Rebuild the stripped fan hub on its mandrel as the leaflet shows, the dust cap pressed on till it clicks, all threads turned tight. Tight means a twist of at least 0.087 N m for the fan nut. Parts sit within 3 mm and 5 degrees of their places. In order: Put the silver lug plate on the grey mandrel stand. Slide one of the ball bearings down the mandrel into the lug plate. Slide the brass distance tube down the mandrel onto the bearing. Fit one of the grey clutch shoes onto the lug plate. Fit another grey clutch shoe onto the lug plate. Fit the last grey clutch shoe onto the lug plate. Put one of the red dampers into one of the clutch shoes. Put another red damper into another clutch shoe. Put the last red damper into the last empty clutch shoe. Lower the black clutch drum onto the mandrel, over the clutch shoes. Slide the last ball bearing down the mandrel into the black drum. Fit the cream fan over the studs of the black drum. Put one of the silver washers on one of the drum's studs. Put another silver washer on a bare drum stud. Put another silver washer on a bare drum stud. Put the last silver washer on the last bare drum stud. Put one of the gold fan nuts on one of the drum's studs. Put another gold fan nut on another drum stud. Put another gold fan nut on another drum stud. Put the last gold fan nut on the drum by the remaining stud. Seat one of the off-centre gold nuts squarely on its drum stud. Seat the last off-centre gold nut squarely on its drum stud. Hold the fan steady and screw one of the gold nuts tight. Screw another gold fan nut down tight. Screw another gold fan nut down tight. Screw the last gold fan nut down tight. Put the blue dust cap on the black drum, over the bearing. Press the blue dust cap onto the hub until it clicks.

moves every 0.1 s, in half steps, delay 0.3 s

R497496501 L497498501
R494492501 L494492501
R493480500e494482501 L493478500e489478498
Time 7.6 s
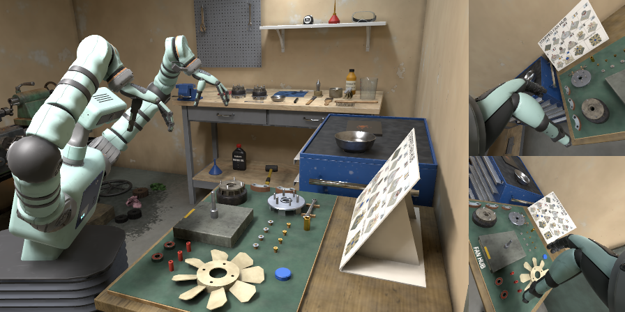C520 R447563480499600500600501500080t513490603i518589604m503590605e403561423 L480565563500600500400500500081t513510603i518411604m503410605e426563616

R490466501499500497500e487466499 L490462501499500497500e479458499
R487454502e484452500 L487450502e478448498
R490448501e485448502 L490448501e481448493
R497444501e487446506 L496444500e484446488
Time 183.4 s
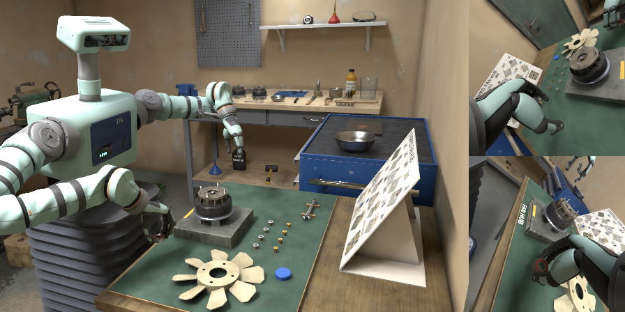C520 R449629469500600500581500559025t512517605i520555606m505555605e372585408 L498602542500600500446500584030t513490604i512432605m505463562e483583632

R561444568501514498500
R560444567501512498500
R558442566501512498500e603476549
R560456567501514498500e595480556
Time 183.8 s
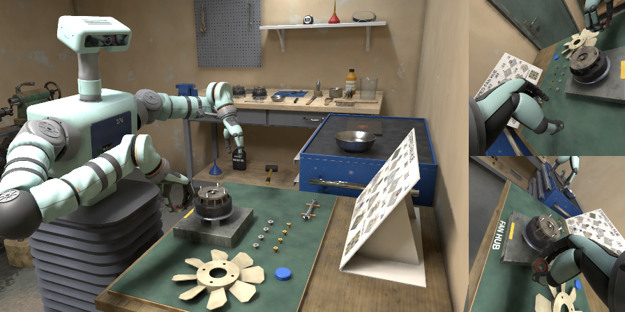C520 R462616482499600500586501551025t512517605i520555606m505555605e396584411 L498602542500600500446500584030t513490604i512432605m505463562e483583632

R560480567501514498500e586490562
R548506553501510498500
R524534529501506498500
R508538510
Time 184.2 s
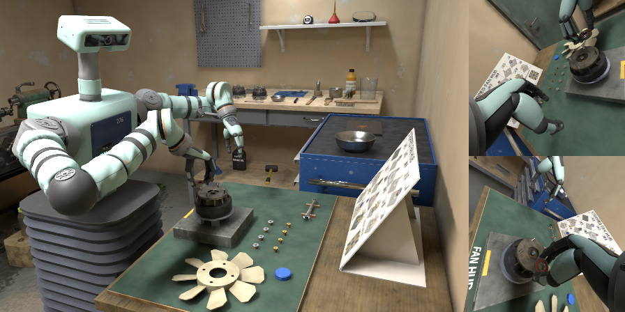C520 R476606497499600500591501542025t512517605i520555606m505555605e419579422 L498602543500600500446500584030t513490604i512432605m505463562e483582632

R498522499
hold
hold
hold
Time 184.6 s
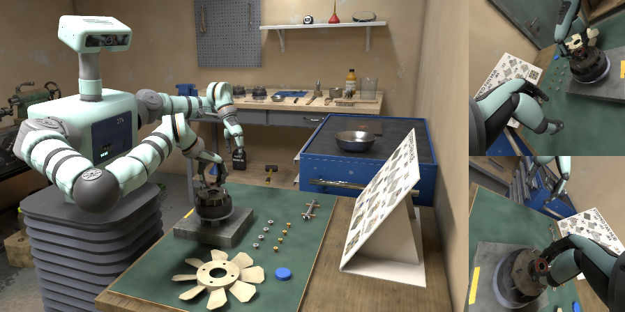C520 R482612503499600500592501538025t512517605i520555606m505555605e427582429 L498602543500600500446500584030t513490604i512432605m505463562e483582632

R502504501
R502510501
R500508500
R498504499
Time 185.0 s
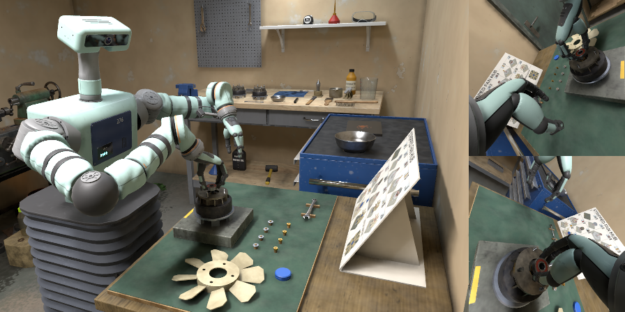C520 R482613503500600500592500538025t512517605i520555606m505555605e427583429 L498602543500600500446500584030t513490604i512432605m505463562e483582632

R498502499
R498502499
hold
R498502499t503519496i499490497m499493498
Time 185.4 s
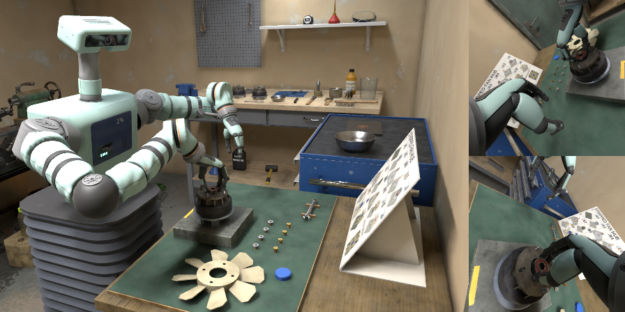C520 R482615503500600500592500538025t512517605i520555606m505555605e427585429 L498602543500600500446500584030t513490604i512432605m505463562e483583632

hold
hold
R498498499
hold
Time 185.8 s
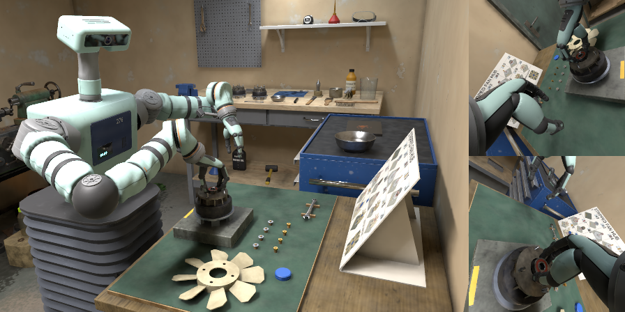C520 R482615503500600500592500538025t513517605i521554606m505555605e427585429 L498602543500600500446500584030t513490604i512432605m505463562e483583632

hold
R497498501
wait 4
Rt501518495i498491497
Rt501509499i499496499m500497499
Rt500499500i501500500m500501500
Ri500501500
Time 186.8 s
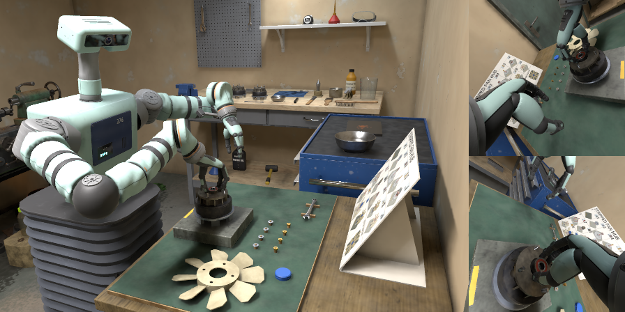C520 R482615503500600500592500538025t513517605i521554606m504554605e427585429 L498602543500600500446500584030t513490604i512432605m505463562e483583632

R498498499t500499500i500502500m500502500
Rt500499500i500503500m500502500
Rt500497500i500504500m500503500
Rt500493499i500512499m500509500
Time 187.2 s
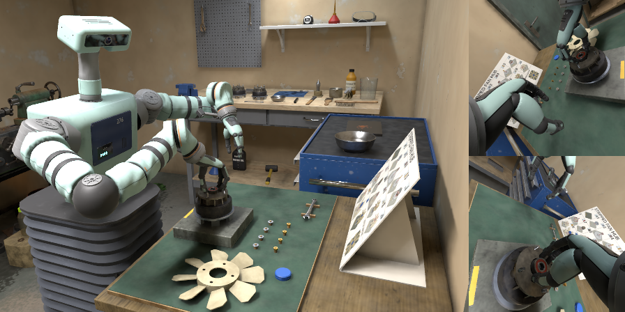C520 R482615503500600500592500538028t513515605i521556606m504556605e427585430 L498602543500600500446500584030t513490604i512432605m505463562e483583632

Ri500512499
Rt500496499i499509499m501506500
Rt500501500i499501500m501503500
R496490500t500504500i499498500
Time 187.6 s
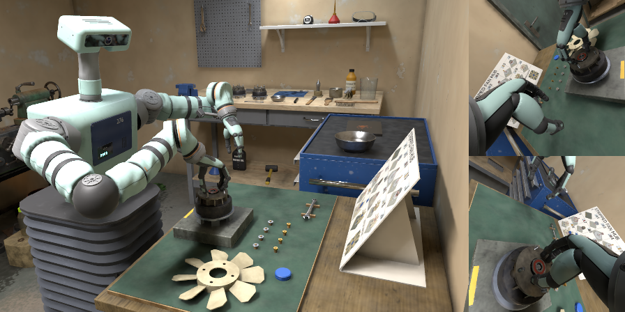C520 R483615503500600500592500538039t513511605i521563605m505562605e427585429 L498602543500600500446500584030t513490604i512432605m505463562e483583632

R493482500
R493482500i500498500
R493488500
R496494500
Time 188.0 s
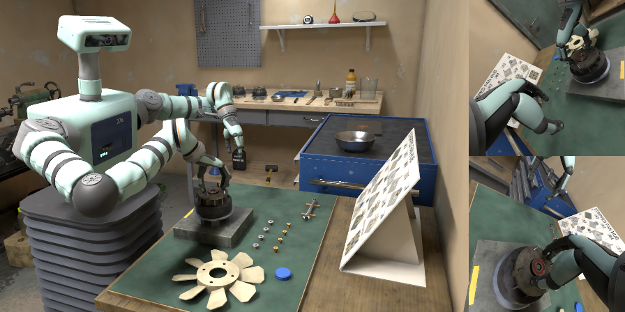C520 R482614503500600500592500538043t513511604i520567605m505566605e427585429 L498602543500600500446500584030t513490604i512432605m505463562e483583632

hold
hold
Rm500499500
Rt500506500i500494500m500494500
Rt500511500i500489500m500488500
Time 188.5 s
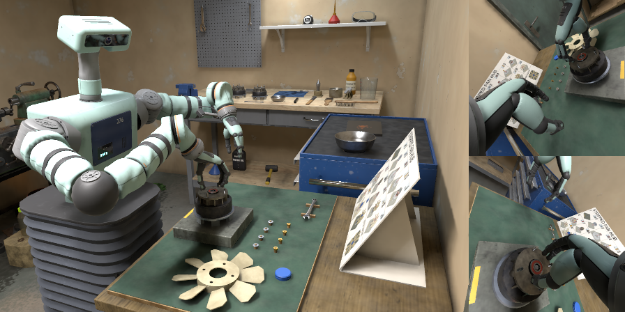C520 R482612503500600500592500538041t513512604i520566605m505566605e427583429 L498602543500600500446500584030t513490604i512432605m505463562e483582632

Rt500512500i500489500m500489500
Ri500496500m500494500
Rt500503500i500497500m500497500
Rt500499500i499500500
Rt500503499i499497500m500496499
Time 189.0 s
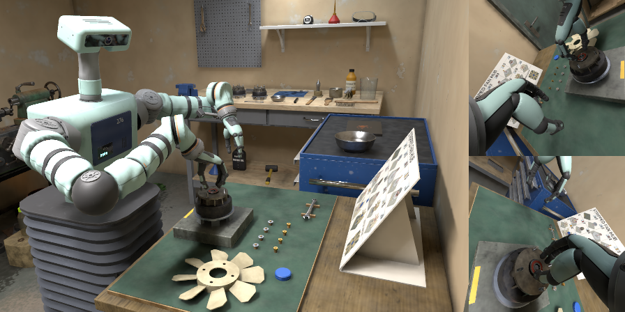C520 R482612503500600500592500538020t513523604i520555605m505555606e427583429 L498602543500600500446500584030t513490604i512432605m505463562e483582632

Rt500501500i500498500m500499500
Rt500504499m500498499
Rt501508498i500496499m500496498
R497500501t499500500i500499500m500500499
R497504501t500498501i500501500m500502501
R497508498
R497508498t500498501
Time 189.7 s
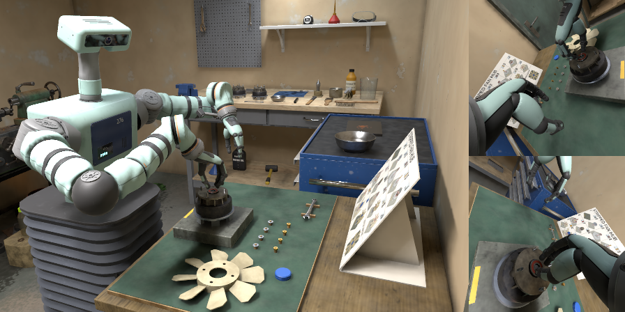C520 R482612503500600500592500538011t513528603i520552605m505551604e427583429 L498602543500600500446500584030t513490604i512432605m505463562e483582632

R497504501
R497502501
hold
Ri500501501
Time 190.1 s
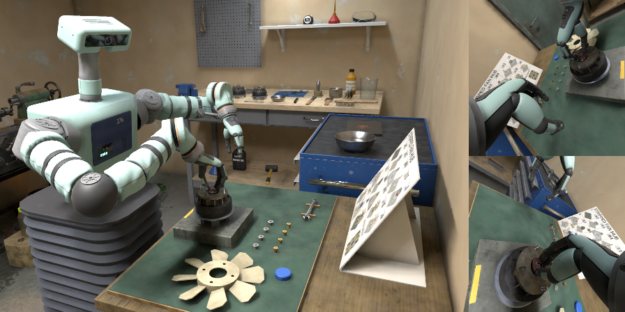C520 R482614503500600500592500538014t513526604i520553605m505552605e426584429 L498602543500600500446500584030t513490604i512432605m505463562e483582632

Rm500501501
Rm500502501
hold
R498496499t500496500i501506500m500507500
R498486499i501507500m500507500
R497474501
R497468501i500501500m500501500
R497474501m500499500
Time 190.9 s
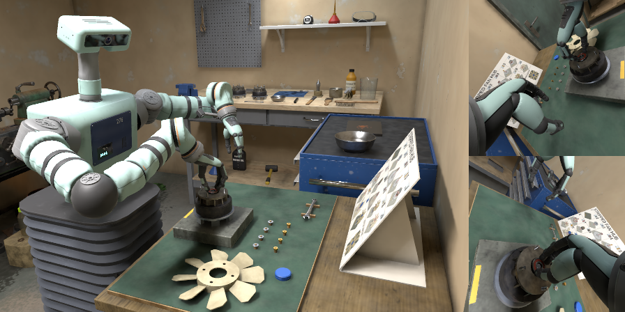C520 R482614503500600500592500538019t513524605i520555605m505556605e426584429 L498602543500600500446500584030t513490604i512432605m505463562e483583632

R496486500m500498500
R497494498
R498496499
hold
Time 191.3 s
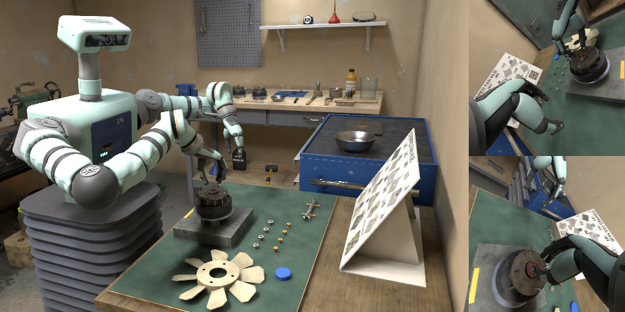C520 R482609503500600500592500538024t513522605i520558605m505558605e427580429 L498602543500600500446500584030t513490604i512432605m505463562e483582632

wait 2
Rt500496501i499505501m500496498
Rt500486502i498516502m499486487
Rt500475500i495525500m499481473
Rt500473498i495524498m500485465
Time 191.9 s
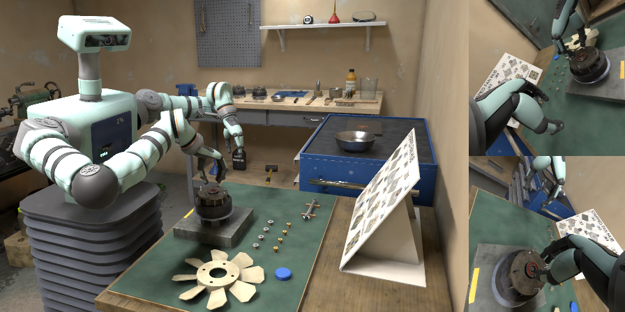C520 R482609503500600500592500538023t513522605i520558605m505557605e427580429 L498602543500600500446500584030t513490604i512432605m505463562e483582632

Rt500480497i495516497m501492474
Rm501499485
Ri498503499m500500493
hold
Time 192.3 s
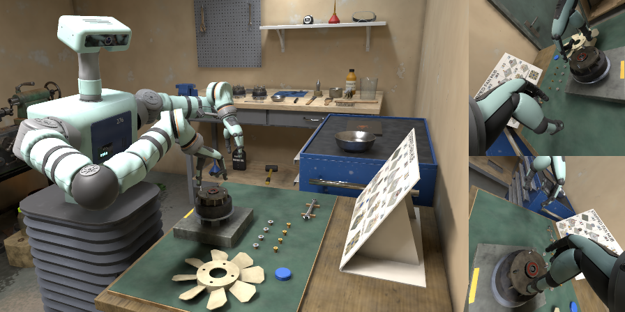C520 R482609503500600500592500538051t513497605i515584606m505537573e427580429 L498602543500600500446500584030t513490604i512432605m505463562e483582632

R498494496500502500500t500503501i499496501m500500498 L498494496t500496500i501504500
R497486482503508499500t500509501i499490501 L497486477500498500500t500494500i501505500
R494484464506516501500t500511501i500489501 L496482453499496502500i500505500
R493500442512524503500t500512500i500488500 L495494424498494503500t500496500i500505500
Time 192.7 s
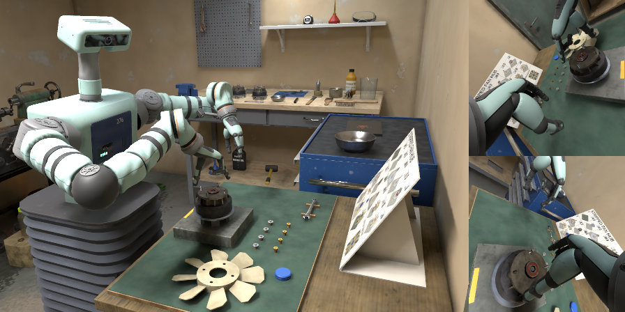C520 R482609503500600500592500538060t512490603i513589604m505537563e427580429 L498602542500600500446500584030t513490604i512432605m505463562e483582632

R493516428514530504500t500510500i500489500 L495510405498492503500t499500500i500501500
R491522422514532504500t500511500i500488500 L494516395496490502500t500493499i501507499m500500499e531524397
R491522422515532502500t500512500i500488500 L494518395496490502500t500499500i500501500m500500501e522526396
R490522424516532500500t500511500i500495500 L493518397496490502500t500495499i500505499m501500500e513520395
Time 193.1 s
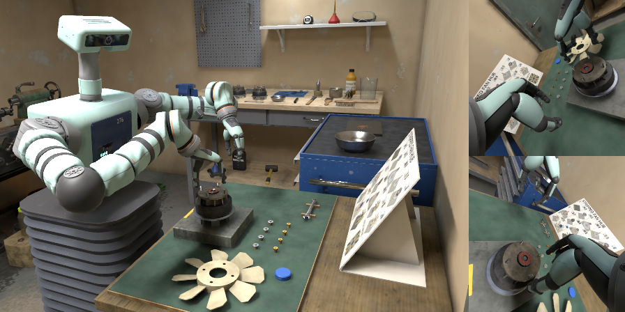C520 R481608494499600507597500524040t513503605i513574605m505537563e422579424 L498601530498600499443499582021t513484604i513438605m505463562e488582622

R491522427514532499500t500504500i500498500 L493518400494490501500t501487497i501512497m500500498
R492522425513532498500t500501499i500494499m500500499 L494518398494490501500t500498500i500502500m499500500
R492522425515534498500t500501500i500497500m500500499 L494518398494490501500t500504501i499495501m500500501
R491522427515534498500t500503500i500497500e439516484 L494518398494490501500
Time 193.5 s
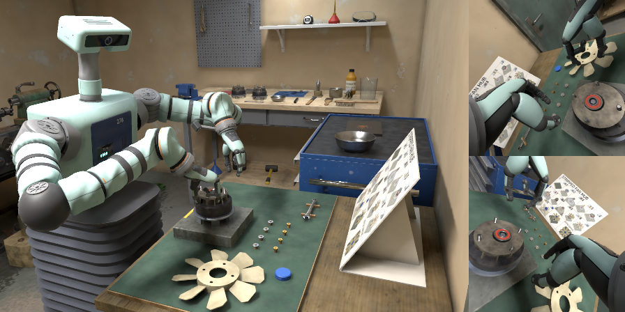C520 R480614477500598519600500499022t513515605i513563605m505537563e407582415 L497605507495600498437499578015t513480604i513442604m506463562e494585599

R491524427514532497500t501510499i501492499m500500499e442516488 L496518399493490503500m500500501
R491524427513532494500t500501500i500499500m500500501 L496520399493490503500
R490522428513532494500t500499500i500502500 L495522401494490501500
R490522428513532494500 L495532405494490501500
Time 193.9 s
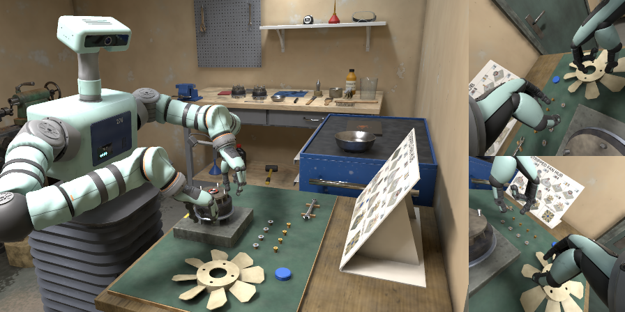C520 R478619460508595530597500474018t513517605i513560605m505537562e393585411 L496610483493600495431499573017t513481604i513440605m506463562e492587577

R493524428512534491500 L496546415494492501500
R492528429512534491500 L498566435496494500500
R490534435511530493500 L497580456496496500500
R494542456506520494500 L499574478
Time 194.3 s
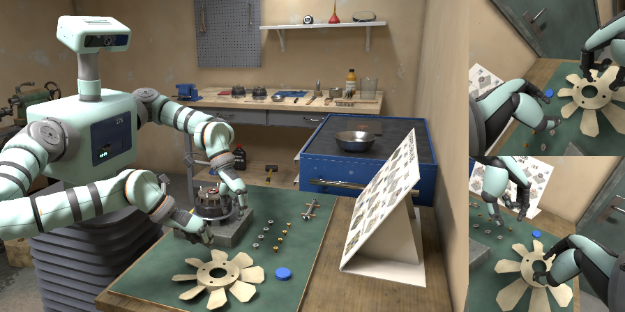C520 R477625443520591536587500451017t513518604i513560605m505537562e380586409 L496617461491599492426498568018t513482604i513439605m505464563e484587557

R498542480502510497500 L500558496
R499526494 L501532503
R499508502498502499500 L498510503498498499500
hold
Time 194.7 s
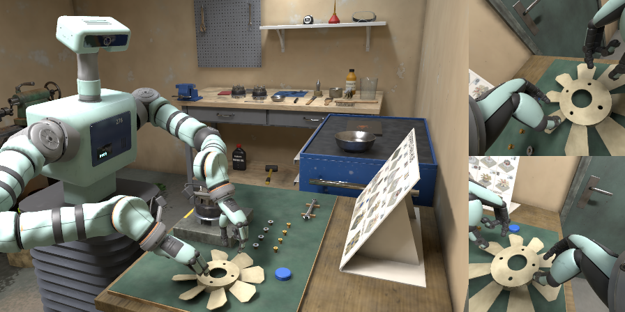C520 R476634430532587538576500435018t513518604i513560605m505537563e373590409 L495633452490599491425499566018t513482604i513439605m505464563e476592547

L498498503
R499498502500500500500
hold
hold
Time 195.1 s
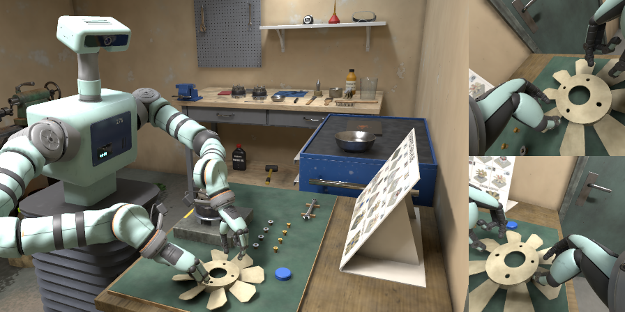C520 R476636430533587537575500434018t513518604i513560605m505537563e372593410 L495636452491599490424500565018t513482604i513439605m505464563e475595547

hold
R500494504 L500496504
hold
L500496504
R498496503
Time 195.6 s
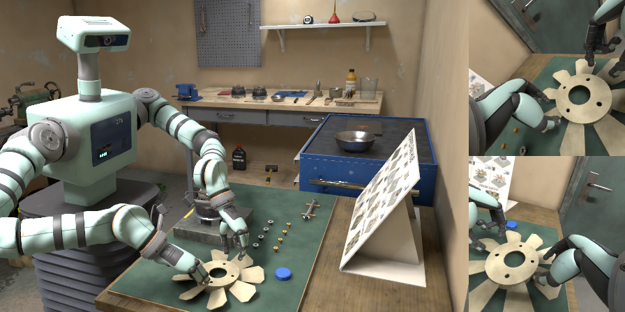C520 R476637430533587537575500434018t513518604i513560605m505537563e372593410 L495636452491599490424500565018t513482604i513439605m505464563e475595547

L498496503
hold
R498508503 L498508503
R499526502 L498524503
R501530503 L497528501
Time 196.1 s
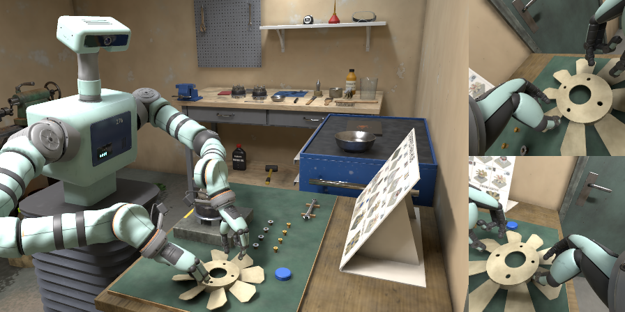C520 R476636430533587537575500434018t513518604i513560605m505537563e372593410 L496636452491599490424500565018t513482604i513439605m505464563e476595547

R503520507 L497520498
R504508509 L492508498
R506500513 L489500495
R505498510500500500500 L493498496
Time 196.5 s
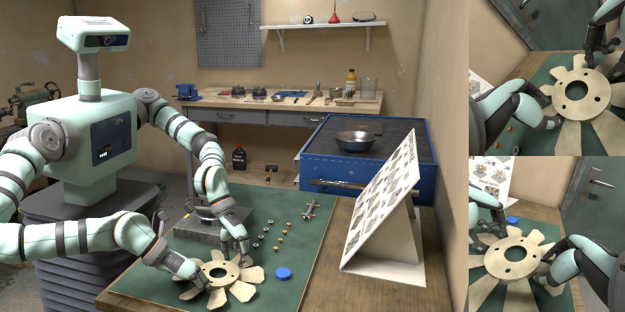C520 R477642430533587538576500434018t513518604i513560605m505537563e372596411 L495642452491599490424500565018t513482604i513439605m505464563e474597547

L494496499
R502496508 L496496500
hold
Li501501501
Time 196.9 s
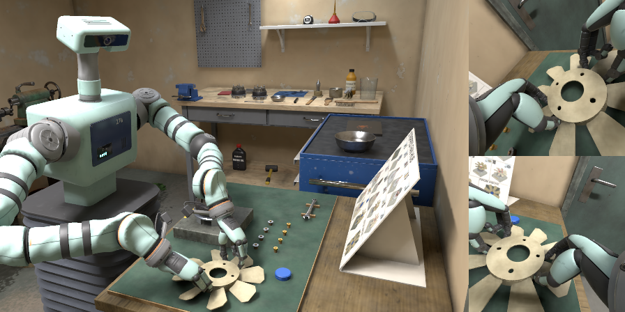C520 R478643431533587537575500434018t512518604i512561605m505537563e374598412 L494642451491599490424500565019t512483604i512439605m505464563e473597546

Rt502500500 L494496501497502501500t502499501
Lt503499501
hold
R501492506 L496492500i502502500
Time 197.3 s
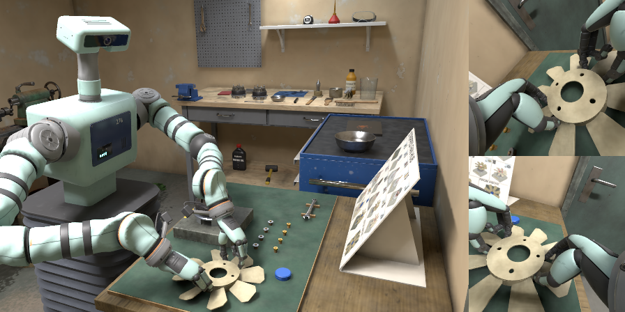C520 R478643432533587537575500434018t511518604i512561605m505537563e374598412 L494642451491599490424500565019t511483604i512439605m505464563e473597545

R501482506t503500500 L496482500t504499500
R500470507i501499501 L494470501
R500460507t503501501 L494460501
R500446507t503501501i502498501 L494446501i501503499
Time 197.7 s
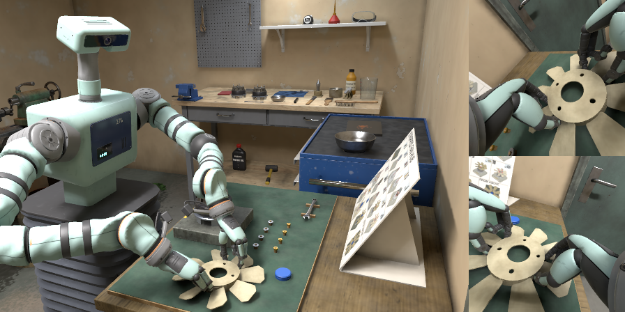C520 R478642432533587537575500434018t511518604i512561605m505537563e374598412 L494642451491599489425500566019t511483605i512438606m505464563e473597546

R499432509i502498500 L494430501t503498499
R500422516t504501500 L494422510t504498499e516464500
R500418526 L492418521
R500422542i501498499 L491422537
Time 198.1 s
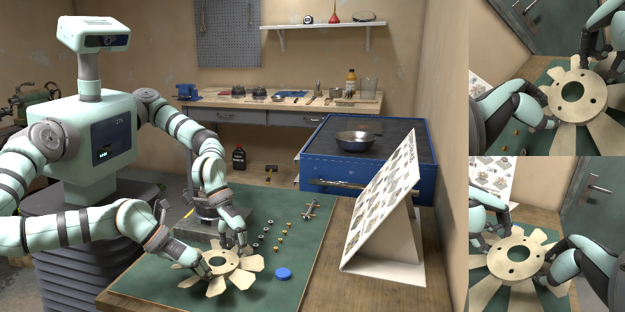C520 R478633432533587537575500434018t512518605i512561606m505537562e374593410 L494632451491599489425500566019t512483605i513439606m505464563e475594546

R498432560 L492430551
R497444571 L489444564
R496456580i501497499 L488458573502500501500t504497500
R496466587 L490466578
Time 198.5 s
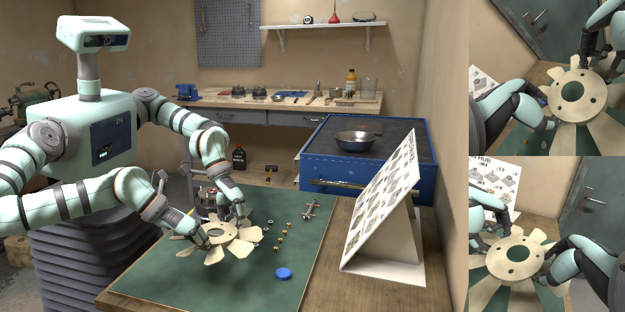C520 R477617437533587537575500434019t512517605i513561606m505537563e376584408 L494616457491599489424501566019t512483604i513439605m505464563e480588550

R496472587 L489470580501500503500
R496474587t504502499 L490474581
R495474588 L490476581
R495474588i501498500 L489474580502500501500
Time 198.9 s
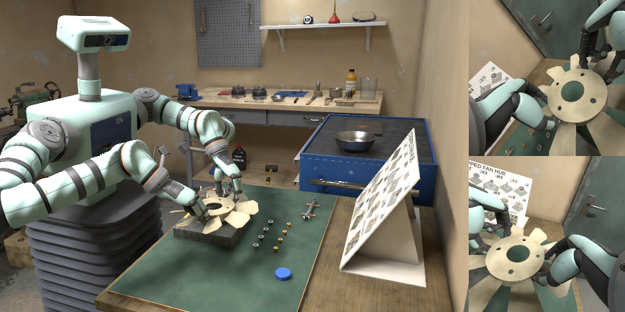C520 R476609454533587537575500434019t512517605i513561605m505537563e384583408 L493608473492599489424501565019t512483604i513439605m505464563e487588563

R495474588502496501500t502505500 L489474580t504497500i501503500
R495474588t501508499i500494499m500500498 L490474581
R495476588501498498500m500500497 L489474583501500503500
R494490583 L489490575
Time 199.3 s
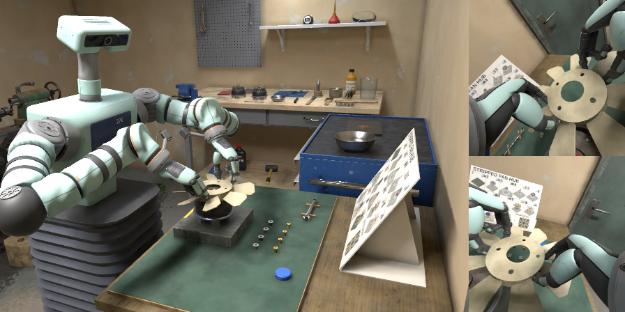C520 R475604471532587537575500434019t512517604i513561605m505537563e398583412 L492603491492599489424501565019t512482604i513439605m505464563e492587578

R494512574m500500497 L490512566
R496526552 L491526546502500501500
R498528527m500500497 L495530520i501504499
R498522511 L493522503
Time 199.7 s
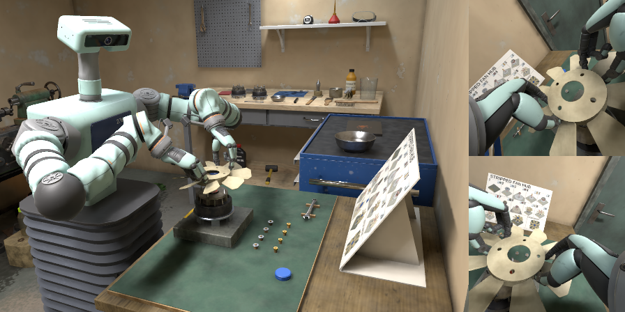C520 R474601489533587538576500435017t510520604i512561605m505537560e414579419 L490601508491599489424501565019t513482605i513439605m505464563e494584594

R498512503m500500498 L494510499
Ri502495500m500501498 L494502499t504496500
Rt503504500 Li501503500
hold
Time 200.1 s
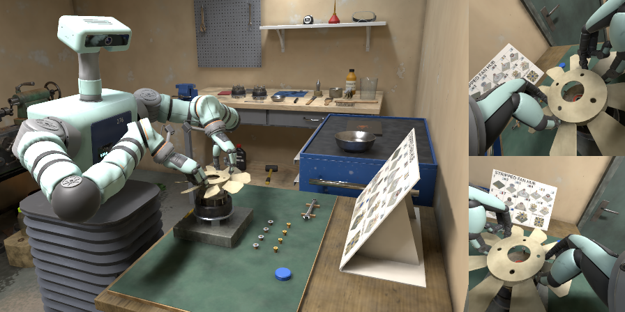C520 R474607493532587538576500435016t510520604i512561605m505537557e419583423 L490607513491599489423500564019t513483605i513440605m505464563e493588601

Rt503502500i501496500
R500498504t503500500i501498500m500499501 Lt504496499
R500498504502500501500m500499503 L495498497
R500498504501502503500t503500500i501499500 L495500497499502502500
